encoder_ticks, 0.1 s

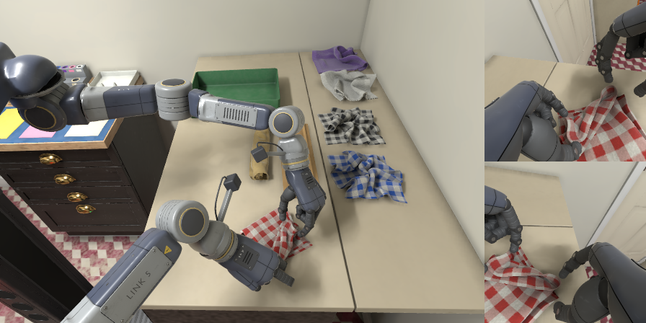R joints 31 82 -85 90 48 -76 98, 599 -85 52, 12 35 -93, 87 -48 -7, 48, tips 10 23 124, 21 71 125, 4 101 126, -10 43 56, -22 42 51. L joints 6 85 -77 28 106 -69 -26, 663 10 49, -27 -16 -95, -67 74 7, 25, tips 15 -19 124, 15 -74 125, 7 -44 74, -10 -41 66, -21 -39 59. Torso joints 571. Base. Camera 602 -388 641, -7 71 -70, 100 4 -7
2398,2976,1080,3072,2593,1187,3162,48,10,23,124,21,71,125,4,101,126,-10,43,56,-22,42,51,2118,3019,1169,2364,3258,1263,1756,25,15,-19,124,15,-74,125,7,-44,74,-10,-41,66,-21,-39,59,571,0,0,2048

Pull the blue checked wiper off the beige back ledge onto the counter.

2395,2977,1079,3072,2589,1183,3169,48,11,23,124,21,72,125,4,101,126,-10,44,55,-21,42,51,2125,3018,1169,2375,3257,1267,1765,25,15,-19,124,15,-74,125,7,-44,74,-10,-41,65,-21,-40,60,571,0,0,2048
